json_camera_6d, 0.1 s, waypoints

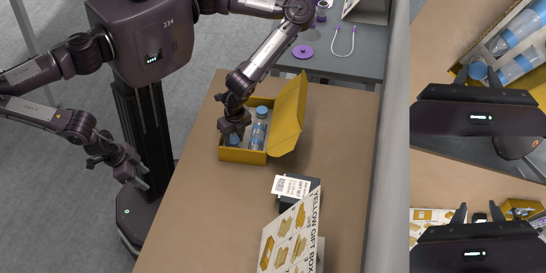R -182 126 1595, 53 52 67, -9 -75 65, 53. L 101 14 1848, 2 66 75, 86 -39 32, 44. Base. Camera 1456, -6 -67 -74
{"right": {"position": [-0.182, 0.126, 1.595], "rotation": [-0.845, 0.404, 0.351, -0.089, -0.753, 0.652], "gripper": 0.053}, "left": {"position": [0.101, 0.014, 1.848], "rotation": [-0.509, -0.639, 0.577, 0.861, -0.393, 0.324], "gripper": 0.044}, "base": [0.000, 0.000, 0.000]}

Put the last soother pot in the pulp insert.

{"right": {"position": [-0.182, 0.126, 1.595], "rotation": [-0.844, 0.407, 0.348, -0.093, -0.751, 0.654], "gripper": 0.053}, "left": {"position": [0.101, 0.024, 1.860], "rotation": [-0.507, -0.626, 0.592, 0.860, -0.411, 0.302], "gripper": 0.036}, "base": [0.000, 0.000, -0.001]}
